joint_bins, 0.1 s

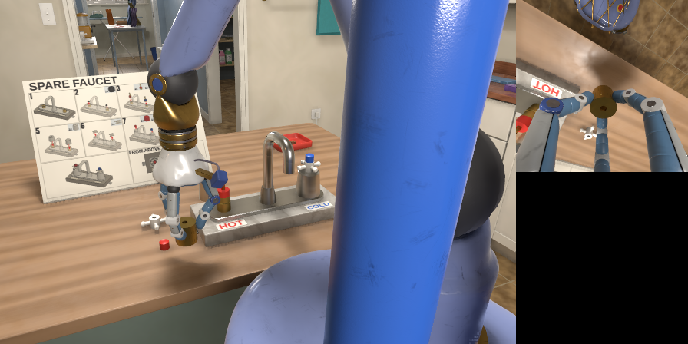R joints -6 28 22 121 -18 34 -48, 416 165 925, 1 1 -100, 3 100 1, 32, tips 0 -23 146, 22 13 146, -21 12 147. Torso joints 580. Base. Camera -179 263 1290, 85 -34 -41, -37 -93 -1

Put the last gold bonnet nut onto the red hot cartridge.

138 122 132 122 132 138 114 31 128 129 128 127 127 127 130 127 128 128 128 128 128
